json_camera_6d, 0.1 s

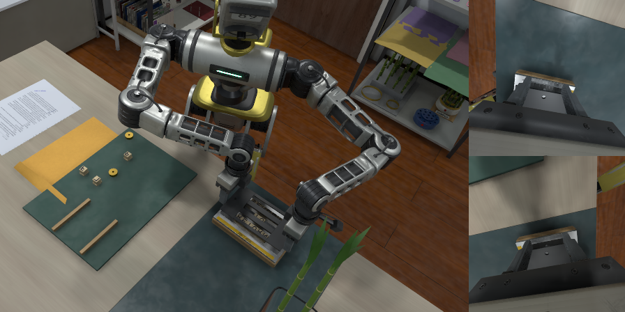R -12 107 1217, -15 61 78, 59 -57 56, 60. L 165 228 1143, -10 64 76, -59 57 -57, 60. Base. Camera 1075, 13 -63 -77
{"right": {"position": [-0.012, 0.107, 1.217], "rotation": [-0.791, -0.546, 0.277, 0.594, -0.574, 0.563], "gripper": 0.060}, "left": {"position": [0.165, 0.228, 1.143], "rotation": [0.798, 0.509, -0.322, -0.593, 0.572, -0.566], "gripper": 0.060}, "base": [0.000, 0.000, 0.000]}

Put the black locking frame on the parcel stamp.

{"right": {"position": [-0.005, 0.110, 1.213], "rotation": [-0.793, -0.528, 0.303, 0.596, -0.572, 0.564], "gripper": 0.060}, "left": {"position": [0.157, 0.225, 1.146], "rotation": [0.792, 0.529, -0.305, -0.598, 0.569, -0.565], "gripper": 0.060}, "base": [0.000, 0.000, 0.000]}
